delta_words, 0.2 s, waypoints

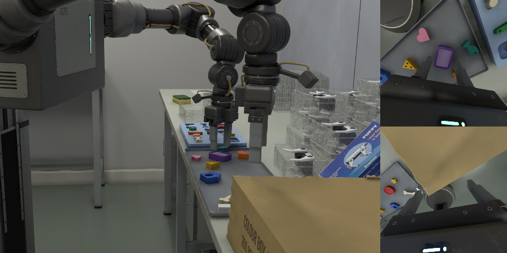R 130 248 926, 0 100 0, -22 0 -98, 110. L 99 400 1529, -1 100 0, 66 0 75, 55. Camera 452, 0 22 98, 100 -2 0

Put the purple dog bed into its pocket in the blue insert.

R right 0 L right 1 down 21 cw 1
